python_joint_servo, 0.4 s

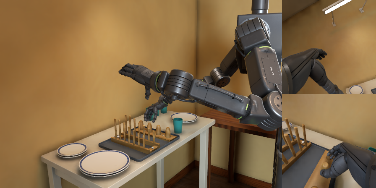R joints 31 20 -47 66 19 -36 67, 604 -110 886, 11 45 -89, 96 -29 -3, 44, tips 13 11 105, 18 68 105, 3 67 105, -10 68 102, -23 70 92. L joints -24 38 49 109 116 -49 -43, 420 452 1219, 67 -46 -58, -65 1 -76, 81, tips 13 20 98, 18 -99 98, 4 -100 100, -11 -100 96, -24 -97 79. Torso joints 910. Base. Camera 49 1237 1386, 40 -89 -23, -91 -40 -3
right.servo_j([0.532, 0.357, -0.827, 1.159, 0.330, -0.637, 1.168])
right.gripper.move(0.044)
right.move_thumb(0.013, 0.011, 0.105)
right.move_index(0.018, 0.068, 0.105)
right.move_middle(0.003, 0.067, 0.105)
right.move_ring(-0.010, 0.068, 0.102)
right.move_little(-0.023, 0.070, 0.092)
left.servo_j([-0.416, 0.663, 0.849, 1.900, 2.022, -0.861, -0.742])
left.gripper.move(0.081)
left.move_thumb(0.013, 0.020, 0.098)
left.move_index(0.018, -0.099, 0.098)
left.move_middle(0.004, -0.100, 0.100)
left.move_ring(-0.011, -0.100, 0.096)
left.move_little(-0.024, -0.097, 0.079)
torso.move(0.910)
base.move(0.000, 0.000, 0.000)

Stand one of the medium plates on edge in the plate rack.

right.servo_j([0.493, 0.514, -0.839, 1.300, 0.306, -0.737, 1.108])
right.gripper.move(0.023)
right.move_thumb(0.013, 0.020, 0.105)
right.move_index(0.018, 0.060, 0.105)
right.move_middle(0.003, 0.059, 0.105)
right.move_ring(-0.010, 0.057, 0.102)
right.move_little(-0.023, 0.060, 0.092)
left.servo_j([-0.418, 0.663, 0.850, 1.903, 2.021, -0.860, -0.741])
left.move_index(0.018, -0.100, 0.098)
left.move_ring(-0.011, -0.101, 0.096)
left.move_little(-0.023, -0.098, 0.078)
